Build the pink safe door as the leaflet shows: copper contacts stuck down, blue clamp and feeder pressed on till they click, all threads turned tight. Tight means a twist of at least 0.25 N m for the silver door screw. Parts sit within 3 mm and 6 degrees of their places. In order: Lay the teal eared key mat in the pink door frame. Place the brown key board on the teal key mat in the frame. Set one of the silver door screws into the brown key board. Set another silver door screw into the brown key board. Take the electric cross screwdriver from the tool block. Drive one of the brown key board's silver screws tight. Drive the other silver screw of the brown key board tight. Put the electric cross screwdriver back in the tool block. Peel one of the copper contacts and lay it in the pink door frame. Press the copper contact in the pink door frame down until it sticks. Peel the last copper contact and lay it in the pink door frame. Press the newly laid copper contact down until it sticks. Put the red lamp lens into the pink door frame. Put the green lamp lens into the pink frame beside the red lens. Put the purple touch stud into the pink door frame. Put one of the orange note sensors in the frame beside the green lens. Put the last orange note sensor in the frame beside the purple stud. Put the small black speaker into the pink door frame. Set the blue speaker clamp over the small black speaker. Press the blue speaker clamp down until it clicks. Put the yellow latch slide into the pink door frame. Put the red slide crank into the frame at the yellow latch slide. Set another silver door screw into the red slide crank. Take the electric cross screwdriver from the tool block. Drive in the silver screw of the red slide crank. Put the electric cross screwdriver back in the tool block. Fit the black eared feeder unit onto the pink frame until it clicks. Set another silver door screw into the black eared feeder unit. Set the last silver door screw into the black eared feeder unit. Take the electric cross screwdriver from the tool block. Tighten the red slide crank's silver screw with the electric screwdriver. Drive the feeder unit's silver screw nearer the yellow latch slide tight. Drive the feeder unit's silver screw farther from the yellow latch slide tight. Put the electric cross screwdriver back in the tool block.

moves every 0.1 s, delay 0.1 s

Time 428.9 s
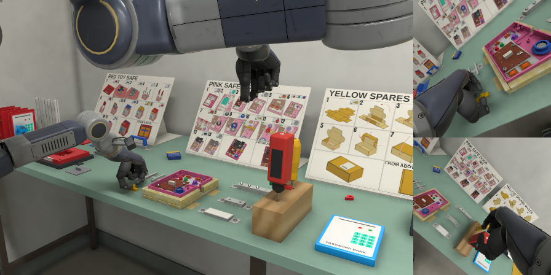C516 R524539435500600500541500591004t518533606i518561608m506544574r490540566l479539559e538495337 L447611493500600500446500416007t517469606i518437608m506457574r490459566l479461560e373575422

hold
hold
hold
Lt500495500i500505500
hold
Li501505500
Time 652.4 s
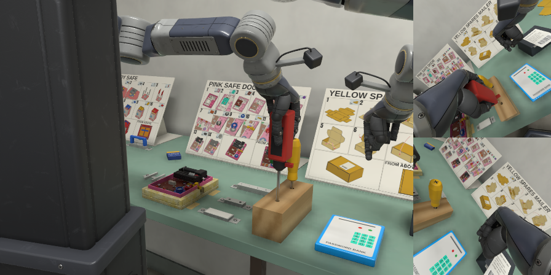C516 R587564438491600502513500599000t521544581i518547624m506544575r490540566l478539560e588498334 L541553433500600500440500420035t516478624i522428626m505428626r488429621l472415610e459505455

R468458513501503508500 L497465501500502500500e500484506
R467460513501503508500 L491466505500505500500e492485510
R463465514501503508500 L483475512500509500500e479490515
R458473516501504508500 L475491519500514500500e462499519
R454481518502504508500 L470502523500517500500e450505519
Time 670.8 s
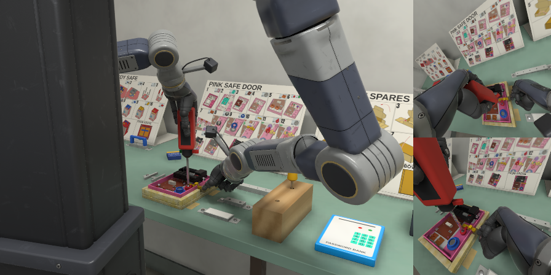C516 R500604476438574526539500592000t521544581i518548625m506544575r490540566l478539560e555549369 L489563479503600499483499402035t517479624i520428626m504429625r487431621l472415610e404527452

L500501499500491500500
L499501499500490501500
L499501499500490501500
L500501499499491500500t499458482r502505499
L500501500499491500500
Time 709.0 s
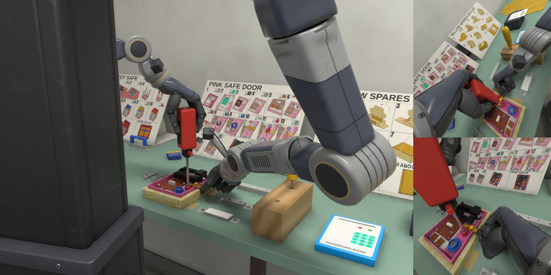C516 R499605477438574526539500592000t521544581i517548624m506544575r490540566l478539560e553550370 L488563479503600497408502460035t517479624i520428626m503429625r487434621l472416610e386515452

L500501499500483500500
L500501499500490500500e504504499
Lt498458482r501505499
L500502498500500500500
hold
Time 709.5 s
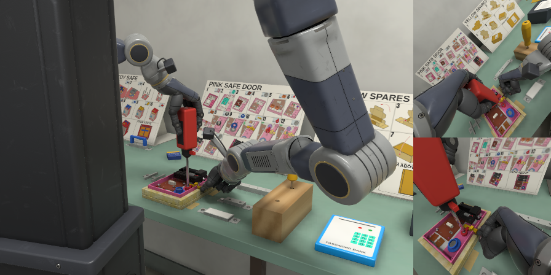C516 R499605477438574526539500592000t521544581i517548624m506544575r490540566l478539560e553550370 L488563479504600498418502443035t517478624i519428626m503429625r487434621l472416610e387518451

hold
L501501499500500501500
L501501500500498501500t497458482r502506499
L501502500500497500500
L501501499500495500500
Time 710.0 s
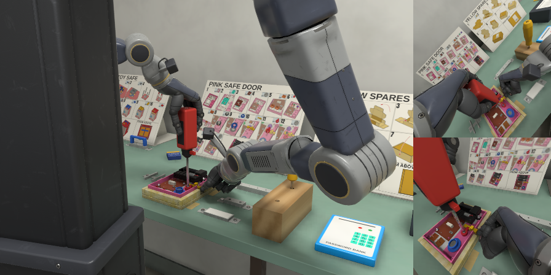C516 R499605477438574526539500592000t521544581i517548624m506544575r490540566l478539560e553550370 L488563479503600498420501440035t518479624i519428625m503429625r487434621l472416610e388518451

L501501499500491500500t496458483r501506498
L501502499500488500500
L500501499500486499500
L500501499500485499500
L500502499500485500500e511508499
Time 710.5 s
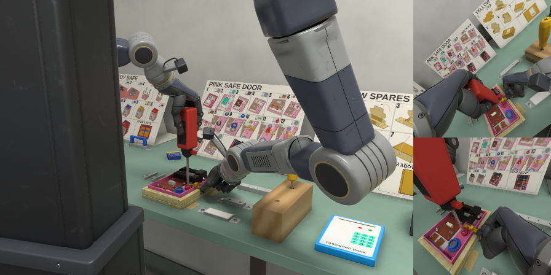C516 R499605477438574526539500592000t521544581i517548624m506544575r490540566l478539560e553550370 L488563480505600498437502423035t516479624i519428625m503429625r487434621l472416610e391523450

L500502499500484500500t496458482
L500502499500484500500
L501502499501486500500
L501502499501492500500
L501501498500498500500
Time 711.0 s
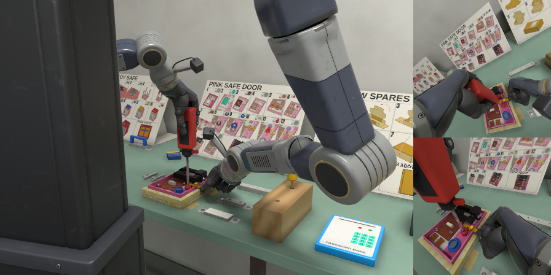C516 R499605477438574526539500592000t521544581i517548624m506544575r490540566l478539560e553550370 L488563480505600500459502409035t519478624i518427625m503430625r487436620l472416610e397527449

Lt490458482i502528491
L500501499
hold
hold
L500501499
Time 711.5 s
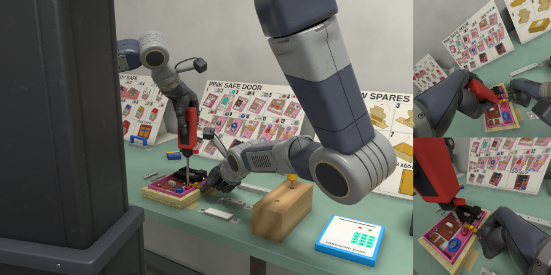C516 R499605477438574526539500592000t521544581i517548624m506544575r490540566l478539560e553550370 L488563480505600500460501408035t516478624i520427626m503429625r487434621l472416610e398527449

L500500499500501500500t493459482i500527491
L500500499500498500500
L500500499500493500500
L500500499501488500500e511503502
L500500499501485500500
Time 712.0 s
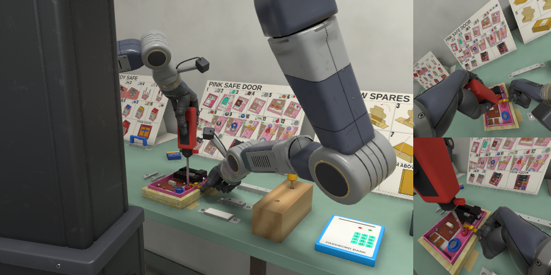C516 R499605477438574526539500592000t521544581i517548624m506544575r490540566l478539560e553550370 L488563480504600500468501405035t513479624i521428625m504428625r487433621l472416610e401528450

L500500499500483500500t498458483i499524492
L499500499500483500500
L500500499500483500500t503458484i499522493r502509497
L500500499500482500500e518501503
L500500499500483500500t506458484
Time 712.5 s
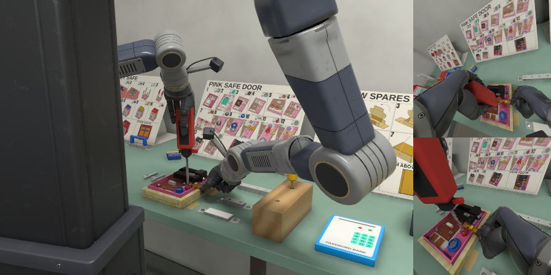C516 R499605477438574526539500592000t521544581i517548624m506544575r490540566l478539560e553550370 L488563480504600502505501400035t507480623i522431625m504428625r487430621l472416610e411531451

L500500500500485500500
L500500499500486500500t507457483r501508498
L499500499500487500500
L499500499500492500500t508457483
hold
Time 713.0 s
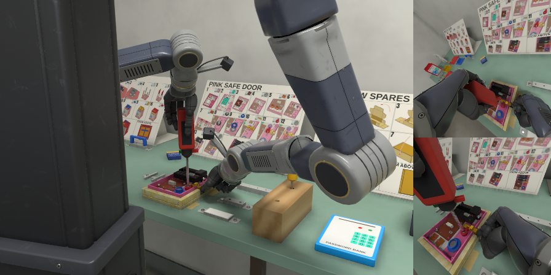C516 R499605477438574526539500592000t521544581i517548624m506544575r490540566l478539560e553550370 L488563480504600503529501404035t508480623i522431625m504428625r487430621l472416610e418531451

Lt509457483
hold
L500500499500499500500t510457483
L500500500500492500500
L500500500500485500500
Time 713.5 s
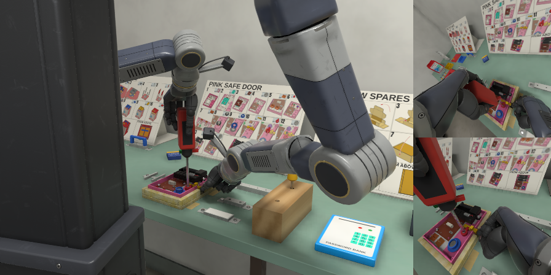C516 R499605477438574526539500592000t521544581i517548624m506544575r490540566l478539560e553550370 L488563480503600502531501405035t511480624i522430625m504428625r487431621l472416610e420532451

L500500500500482500500e517499501
L500500499500482499500t511456483e516493507
L501500499500483499500e510467526
L499500500500483500500e509455532
L497500501500482500500i498525492e511460524
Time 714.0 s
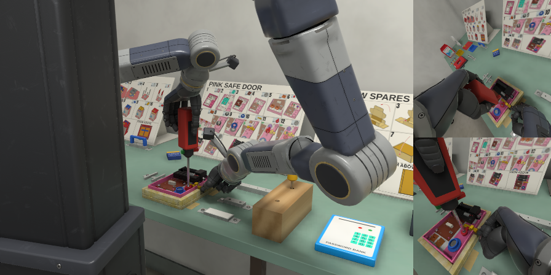C516 R499605477438574526539500592000t521544581i517548624m506544575r490540566l478539560e553550370 L489563480503600504560501420035t517479624i522429626m504429625r488434620l472416610e427520459

L498500499500482500500e513468516
L498500499500482500500e514473511
L499500500500482500500t498458482i500527491r501503499e514477508
L500500501500482500500e514479506
L500499501500483499500t490459483i501529491m501509497r500501501e512483504
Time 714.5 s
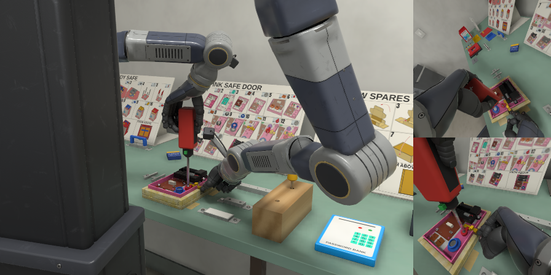C516 R499605477438574526539500592000t521544581i517548624m506544575r490540566l478539560e553550370 L488563480500600505586502449032t529477624i518426626m503433624r488439619l472416610e435506465

L500499501500484499500t486460483e511487502
L500499501500484499500e510487502
L499499500500490499500t486459482r500502500
hold
Lt488459482i502528491r501505498
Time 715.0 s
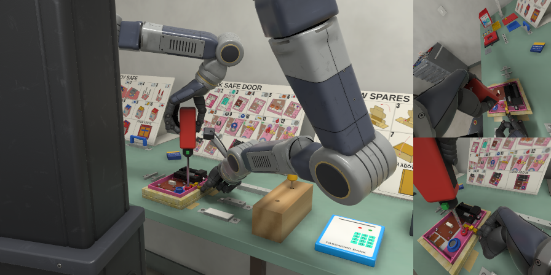C516 R499605477438574526539500592000t521544581i517548624m506544575r490540566l478539560e553550370 L488563481500600505596502471034t523478624i518427626m503431625r487436621l472416610e439502465

hold
hold
Lt487459482e502488503
L500500499e505476505
Le507469505
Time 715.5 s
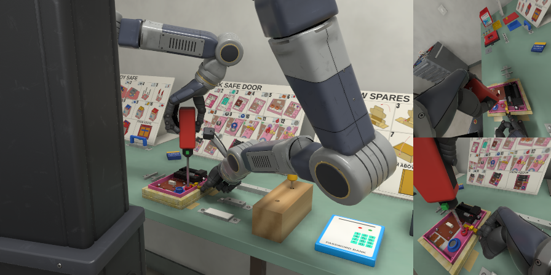C516 R499605477438574526539500592000t521544581i517548624m506544575r490540566l478539560e553550370 L488563481500600505596502471034t522478624i518427626m503430625r488436620l472416610e440497466

Le508469503
Le508470501
Le511470499
Re500499502 Le513470497
Le514472495
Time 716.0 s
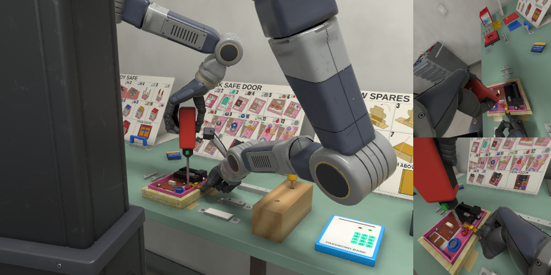C516 R499605477438574526539500592000t521544581i517548624m506544575r490540566l478539560e553550370 L488563481500600505596502471034t521478624i518427626m503430625r488435621l472416610e446480466

Le509482496
L500499500499501500500
L500499500499498500500
L499499499500494500500
L499499499501491500500e503503499
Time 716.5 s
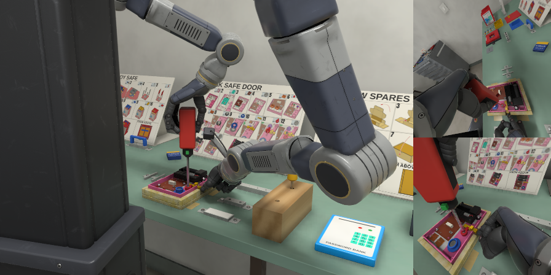C516 R499605477438574526539500592000t521544581i517548624m506544575r490540566l478539560e553550370 L488563481499600504597502477035t519478624i519427626m503430625r487434621l472416610e448476465

L499499499501490500500
L499499499500490499500
L499499498500490499500t493458482i502526491r501509497
L498499499500489500500
L499499499500489500500i500524493
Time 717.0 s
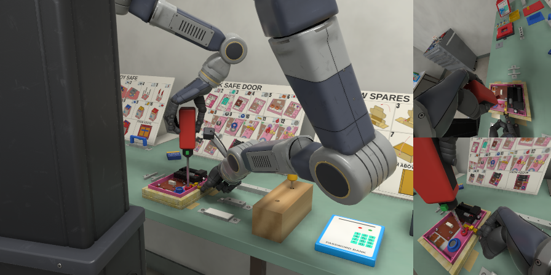C516 R499605477438574526539500592000t521544581i517548624m506544575r490540566l478539560e553550370 L488563481499600504600501498035t511480624i522429625m504429625r487431621l472416610e449479465

L499499499500489500500t498457483i499522494e503503499
L499500498500490500500e512486494
L499500498500490500500t504457483i499520493r501511496e522475489
L499499499500489499500e523475487
L499499499500489499500t508457483i498518494e519482488
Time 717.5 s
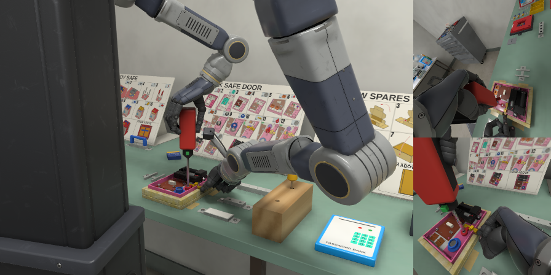C516 R499605477438574526539500592000t521544581i517548624m506544575r490540566l478539560e553550370 L487563481498600504598501522035t507480624i522431625m504429625r488430621l472416610e456471461

L499499501500489500500e516492490
L500499501500492500500t508456483i499519494m500511497r501510496
Le504501498
Lt509456483
hold
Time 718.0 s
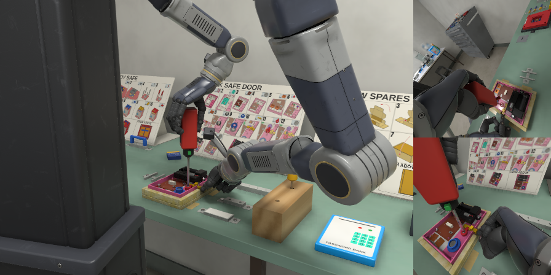C516 R499605477438574526539500592000t521544581i517548624m506544575r490540566l478539560e553550370 L488563481497600504595502531035t509480624i522431625m504429625r488430620l472416610e461469458

hold
L499499499499505499500t509456482r501509497
L499498499499509500500e495500502
L499498499500512500500e493503505
L499497499500513500500
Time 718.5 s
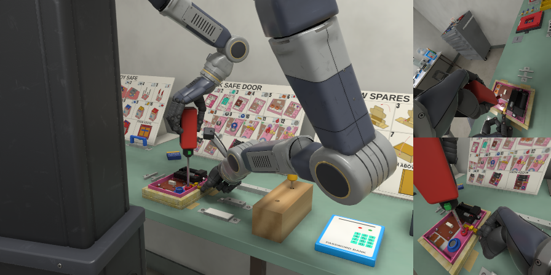C516 R499605477438574526539500592000t521544581i517548624m506544575r490540566l478539560e553550370 L488563481498600503598502519035t513480624i522429625m504429625r488431620l472416610e459469459

L499496499500512499500t506457483i498522493e493499504
L499495499500510499500e495498503
L499495499500508500500e496499502
L499495499500507500500e496499502
L499496499e497501502
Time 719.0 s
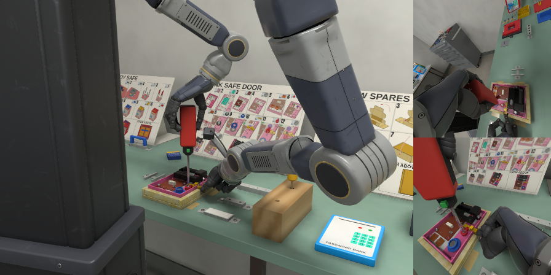C516 R499605477438574526539500592000t521544581i517548624m506544575r490540566l478539560e553550370 L488561481499600503600501501035t515480624i521429625m504429625r488432620l472416610e456467461

hold
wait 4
L498499499
hold
hold
L499498499
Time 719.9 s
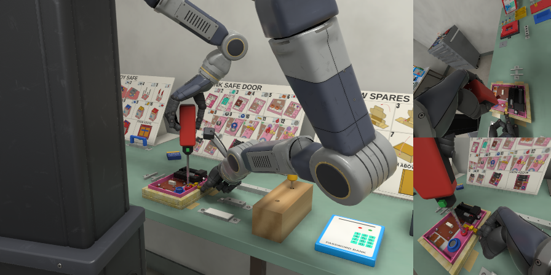C516 R499605477438574526539500592000t521544581i517548624m506544575r490540566l478539560e553550370 L488561481499600503600501500035t515480624i521429625m504429625r488432620l472416610e456467461

hold
L499498499501502500500
L499498498501508500500e496502503
L500498498501515500500e490505506
L499498498500518500500
L499498498500519500500e493498503
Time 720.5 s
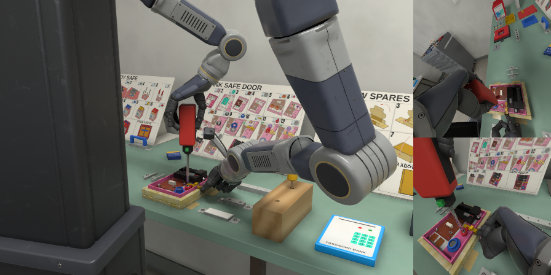C516 R499605477438574526539500592000t521544581i517548624m506544575r490540566l478539560e553550370 L488561481500600504598501478035t515480624i521429625m504429625r488432620l472416610e453468462

L499498499500519500500e490502505
L500498498500518500500
L499498498500518500500e490500504
L500497499500519500500t505457482r500508497e488502505
L499498499500519500500
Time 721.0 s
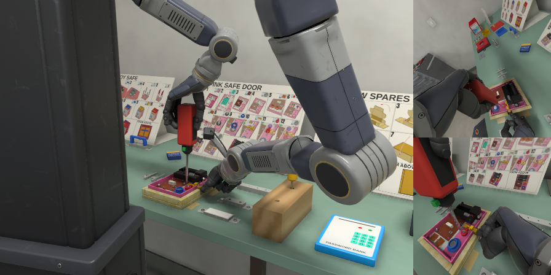C516 R499605477438574526539500592000t521544581i517548624m506544575r490540566l478539560e553550370 L488560481501600504584501445035t516479624i521429625m504429625r488433619l472416610e447468465

L499498498500518500500
L499498498500518500500e485502505
L499498498500518500500
L499498499500518500500
L499497499501519500500
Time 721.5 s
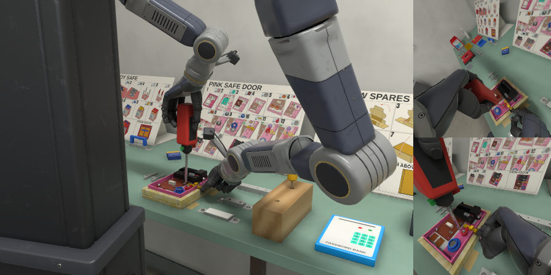C516 R499605477438574526539500592000t521544581i517548624m506544575r490540566l478539560e553550370 L488560481502600504560502420035t516479624i521428625m504429625r488433619l472416610e440467467

L499498498501519499500
L499498498500518500500
L500498498500518500500
L500498499500519500500e489491500
L499498498500519500500
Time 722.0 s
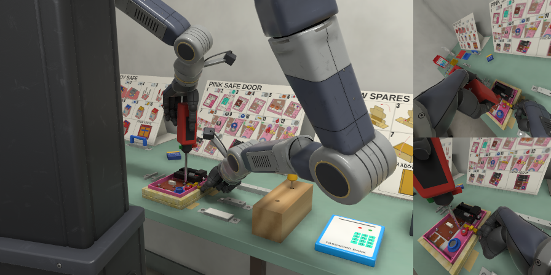C516 R499605477438574526539500592000t521544581i517548624m506544575r490540566l478539560e553550370 L488560480503600503531502405035t517479624i521428625m504429625r488433619l472416610e434463467

L498498498500518500500e482498502
L499498498500518500500t502457483i500524493r501508498e479504503
L500498499500518500500
L499498499500519499500
L499498498500519499500
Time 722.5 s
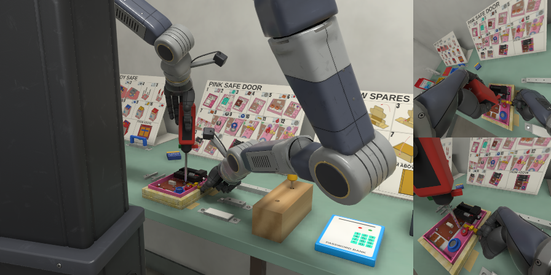C516 R499605477438574526539500592000t521544581i517548624m506544575r490540566l478539560e553550370 L488560480504600501492502400035t516479624i522428626m504429625r488433620l472416610e424462468

L499498498500518500500
L499498498500518500500e478504500
L499498498500519500500
L499498499500519500500
L499498499500518500500
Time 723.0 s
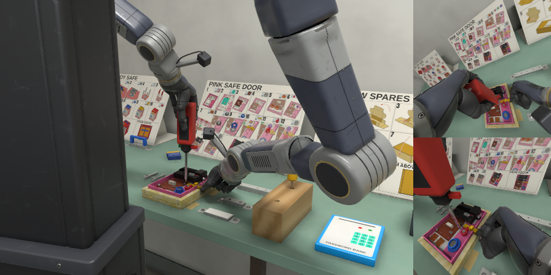C516 R499605477438574526539500592000t521544581i517548624m506544575r490540566l478539560e553550370 L488559480504600500458501409035t516479624i522428626m504429625r488433620l472416610e414462467

L499498498500518500500e483500497
L500498498500518500500e482503497
L500498498500519499500
L499498498500519499500
L499498499500518500500
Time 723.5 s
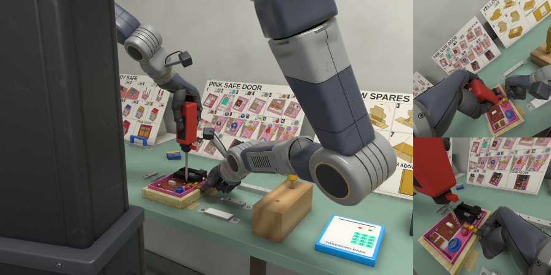C516 R499605477438574526539500592000t521544581i517548624m506544575r490540566l478539560e553550370 L488559479504600498432501427035t516479624i522428626m504429625r488433620l472416610e405460466

L499498499500518500500e495494497
L499499498500518500500e495497498
L499499498500519500500e504489497
L499499498500518500500e520477496
L500498499500513500500t501458483r501509497
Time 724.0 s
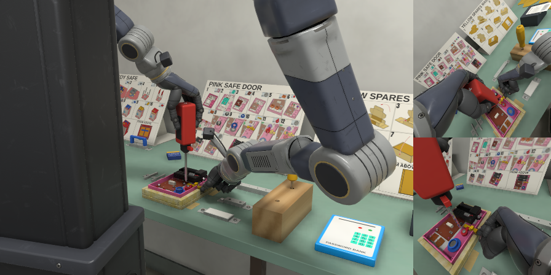C516 R499605477438574526539500592000t521544581i517548624m506544575r490540566l478539560e553550370 L487559479503600497410501457035t516479624i522428626m504429625r488433620l472416610e407454464

L501498499501506500500
L501498499
L499499498500500500500
hold
hold
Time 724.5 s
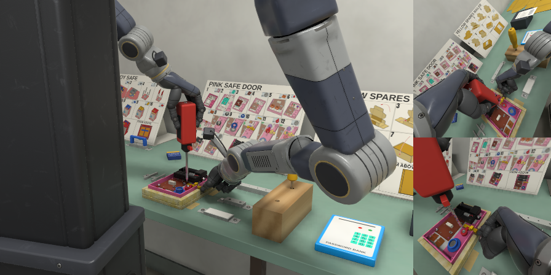C516 R499605477438574526539500592000t521544581i517548624m506544575r490540566l478539560e553550370 L488559479503600497409501460035t516479624i522428626m504429625r488433620l472416610e411450463

hold
hold
hold
L500499497
hold
hold
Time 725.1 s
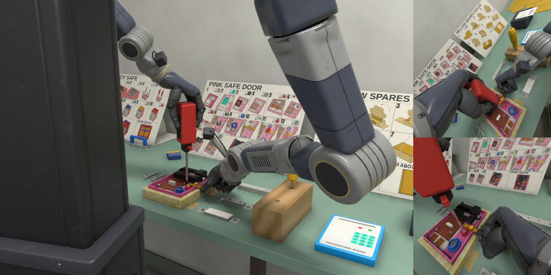C516 R499605477438574526539500592000t521544581i517548624m506544575r490540566l478539560e553550370 L488559479503600497409501459035t516479624i522428626m504429625r488433620l472416610e411450463

hold
Le500501500
Le492509502
Le484516503
L499500498e478525504
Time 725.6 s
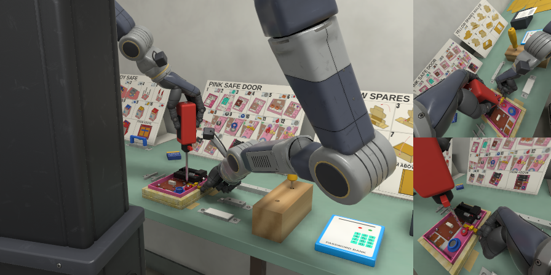C516 R499605477438574526539500592000t521544581i517548624m506544575r490540566l478539560e553550370 L488559479503600497409501459035t516479624i522428626m504429625r488433620l472416610e406454464

Le474531503
Le473536501
Le475540499
Le477542497
Le479545495
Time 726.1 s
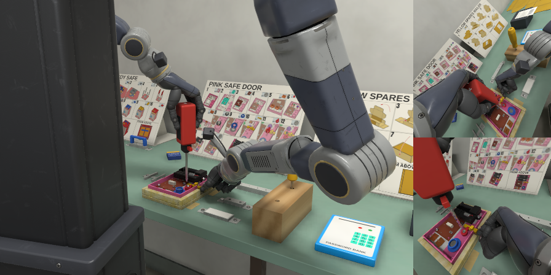C516 R499605477438574526539500592000t521544581i517548624m506544575r490540566l478539560e553550370 L488560479503600497409501459035t516479624i522428626m504429625r488433620l472416610e392474464

Le483549492
Le488550490
Le491550487
L501498499e496551485
Le500549484
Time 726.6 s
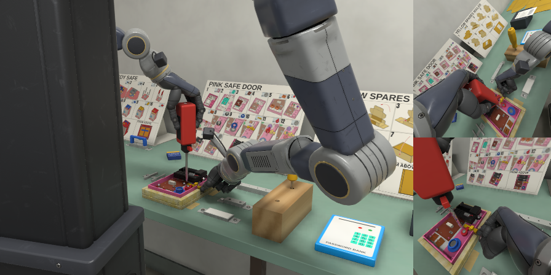C516 R499605477438574526539500592000t521544581i517548624m506544575r490540566l478539560e553550370 L488559479503600497409501459035t516479624i522428626m504429625r488433620l472416610e385501458

Le504547482
Le508545480
Le513544479
Le514537481
hold
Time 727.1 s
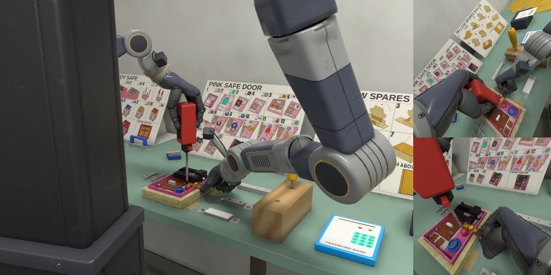C516 R499605477438574526539500592000t521544581i517548624m506544575r490540566l478539560e553550370 L488559479503600497409501459035t516479624i522428626m504429625r488433620l472416610e390525447

L500498498
hold
hold
hold
L499499499500508500500
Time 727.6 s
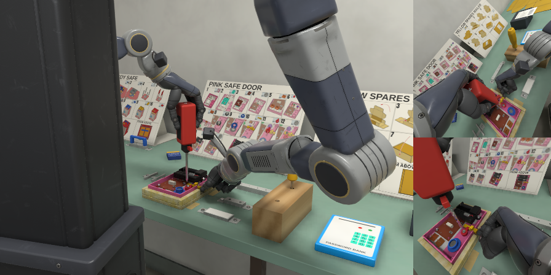C516 R499605477438574526539500592000t521544581i517548624m506544575r490540566l478539560e553550370 L488559478503600497408501461035t516479624i522428626m504429625r488433620l472416610e390526446

L499499500500516500500t501458483i498524493m500510498r501508497
L499498500500518500500
L500498499499518500500
L500498499500518500500
L500498498500518499500
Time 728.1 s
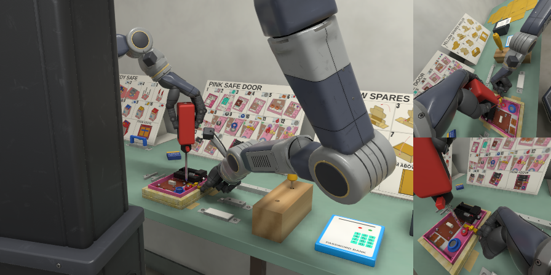C516 R499605477438574526539500592000t521544581i517548624m506544575r490540566l478539560e553550370 L487559479501600496400501494035t515479624i521428626m504429626r488433620l472416610e391523450

L499498498500518499500
L499499499500518500500
L500499499500518500500
L500498499500518500500
L499498499500518500500
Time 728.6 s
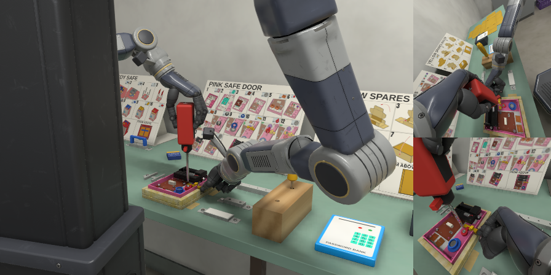C516 R499605477438574526539500592000t521544581i517548624m506544575r490540566l478539560e553550370 L487560479500600495403502525035t515479624i521428626m504429626r488433620l472416610e396520454

L499499499500518500500e512490511
L499499499500518500500
L499499499501518500500
L500499499500518500500
L500499499500518500500
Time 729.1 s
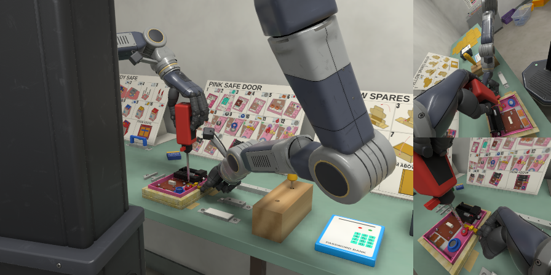C516 R499605477438574526539500592000t521544581i517548624m506544575r490540566l478539560e553550370 L487560479499600495417502556035t515479624i521428626m504429626r488433620l472416610e403516459

L499498499500518500500
L499499499500518500500
L500499499501518500500
L499499499501518501500e518488509
L499499499500518501500
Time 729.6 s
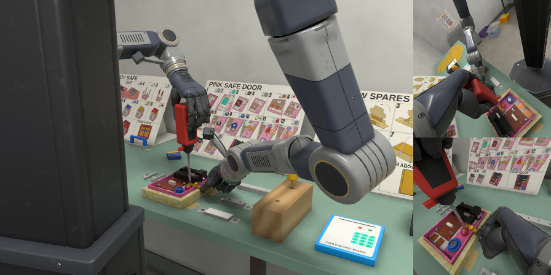C516 R499605477438574526539500592000t521544581i517548624m506544575r490540566l478539560e552550370 L486560479497600497444501583035t515479624i521428626m504429626r488433620l472416610e412512463

L499499499500518500500
L500499499500518500500
L500498499500518500500
L500499499500518500500
L499499499501518500500
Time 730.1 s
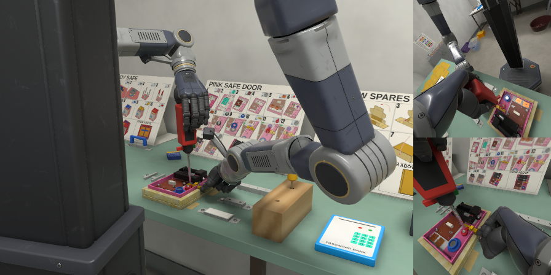C516 R499605477438574526539500592000t521544581i517548624m506544575r490540566l478539560e553550370 L487560479497600497476502597035t515479624i521428626m504429626r488433620l472416610e422508465

L499499499501518500500
L499499499500518500500e519490503
L499499499500518501500
L500499500500517500500
L500499499500511500500
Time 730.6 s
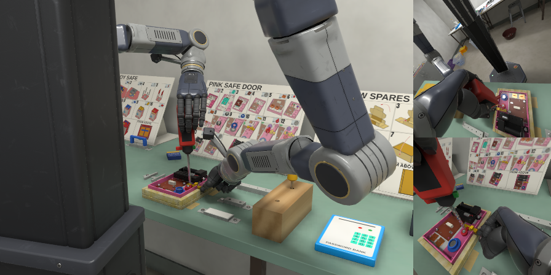C516 R499605477438574526539500592000t521544581i517548624m506544575r490540566l478539560e553550370 L486561479496600498506502600035t515479624i521428626m504429626r488433620l472416610e431504466

hold
Lt500458484
hold
hold
hold
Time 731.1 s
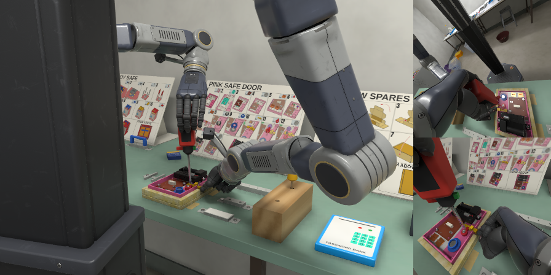C516 R499605477438574526539500592000t521544581i517548624m506544575r490540566l478539560e553550370 L486561479496600499509502600035t514479624i521429626m504429626r488432620l472416610e432503466

L499498499
hold
hold
Lt503457483i499523493
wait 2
L499499499501500500500
